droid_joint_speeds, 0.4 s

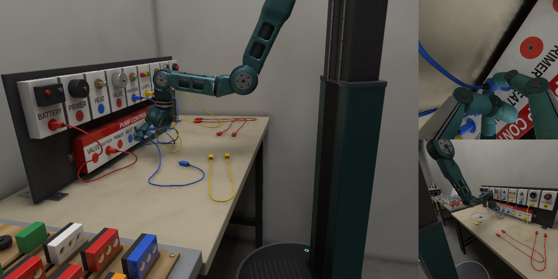R joints 6 18 82 -1 -95 10, 588 -72 62, 68 -19 -71, 68 -20 71, 23, tips 0 27 114, 13 8 150, -14 8 151. Torso joints 744. Base. Camera 312 963 372, 3 -95 -30, -100 -1 -5

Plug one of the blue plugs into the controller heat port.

[0.01, 0.08, -0.11, 0.00, 0.04, -0.01, 0.95, 0.000, 0.000, 0.000, 0.000, 0.000, 0.000, 0.000, 0.000, 0.000, 0.000, 0.000, 0.000, 0.000]
